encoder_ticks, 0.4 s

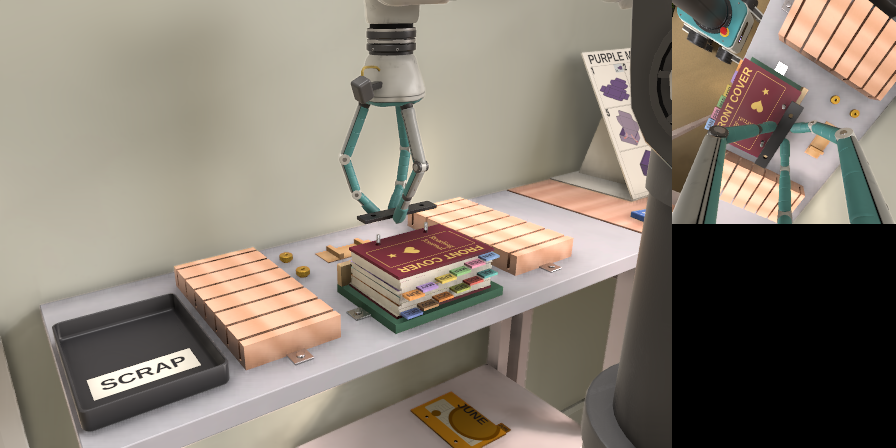R joints 43 41 -67 106 54 -89 58, 509 -178 885, 1 0 -100, 100 2 1, 22, tips 0 -19 199, 13 10 199, -14 10 199. Torso joints 531. Base. Camera -93 255 1144, 81 -47 -35, -51 -86 -2
2535,2509,1283,3256,2657,1034,2704,22,0,-19,199,13,10,199,-14,10,199,531,0,0,2048

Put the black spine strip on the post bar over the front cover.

2524,2518,1285,3274,2661,1030,2712,7,0,-13,198,10,5,198,-11,6,198,531,0,0,2048
